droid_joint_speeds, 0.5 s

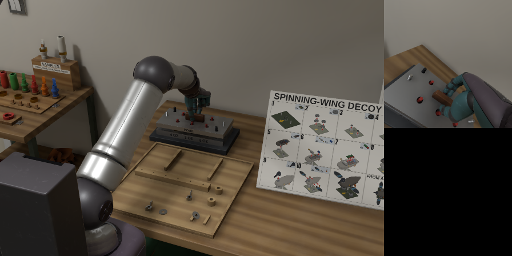R joints 8 56 18 60 -28 26 16, 795 26 92, 7 -1 -100, 100 3 7, 28, tips 15 24 124, 23 68 127, 6 67 125, -10 42 58, -22 41 53. Torso joints 686. Base. Camera -688 -551 943, 81 32 -49, 36 -93 -1

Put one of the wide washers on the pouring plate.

[0.01, -0.06, 0.03, -0.04, 0.03, 0.10, -0.04, 0.67, 0.000, 0.008, 0.000, 0.000, -0.009, 0.000, 0.000, -0.002, 0.000, 0.000, 0.002, 0.007, 0.002, 0.000, 0.007, 0.000, 0.000, 0.000, 0.000]
